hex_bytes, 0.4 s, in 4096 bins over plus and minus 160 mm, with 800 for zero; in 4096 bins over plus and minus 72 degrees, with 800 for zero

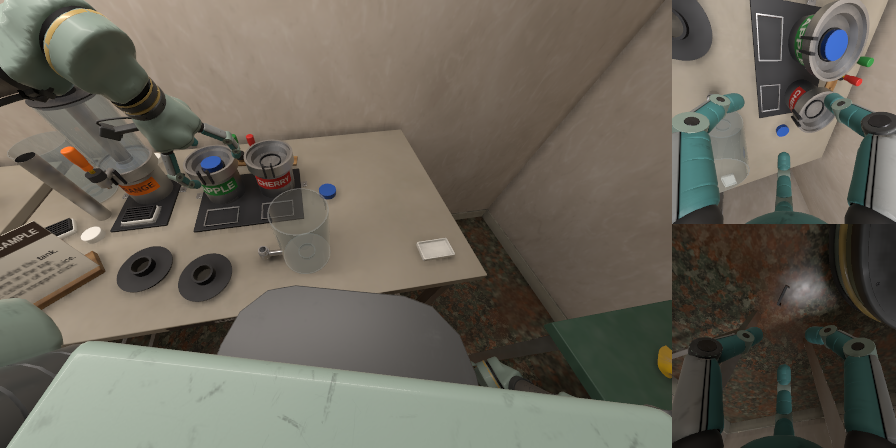R 431 967 24, 0 100 0, -76 0 65, 55, tips 0 -36 147, 31 18 146, -31 18 146. L -272 301 389, 3 93 37, -67 -26 70, 100, tips 0 58 147, 50 -29 147, -50 -29 147. Base. Camera 1379, 0 81 59, 100 0 0

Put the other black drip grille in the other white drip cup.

7FD8049CA8008008009BE8008008008008008008008008007FB8047FA8008008004B5800800800800800800800800800800800800
